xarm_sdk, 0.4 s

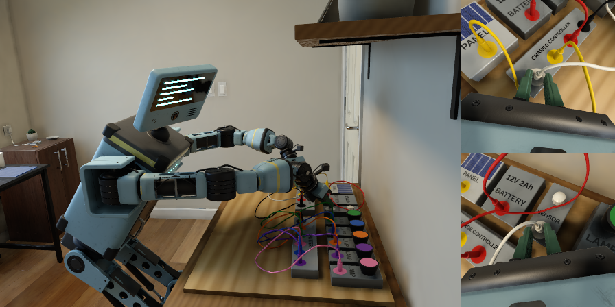R 761 65 68, 52 43 -74, 65 -76 1, 22. L 661 285 70, 35 -58 -74, -86 -51 -1, 22. Base. Camera 663 -1324 631, -18 95 -25, 98 17 -6
right.set_servo_cartesian([761.4, 65.3, 68.2, 179.0, -42.1, 41.0])
right.set_gripper_position(170)
left.set_servo_cartesian([660.9, 284.5, 69.8, -179.2, -42.6, -59.7])
left.set_gripper_position(170)
base.move(0.0, 0.0, 0.0)

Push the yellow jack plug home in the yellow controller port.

right.set_servo_cartesian([755.7, 59.0, 76.9, 179.1, -42.1, 40.9])
left.set_servo_cartesian([659.8, 287.6, 70.9, -179.4, -42.6, -59.6])
base.move(0.0, 0.1, 0.0)
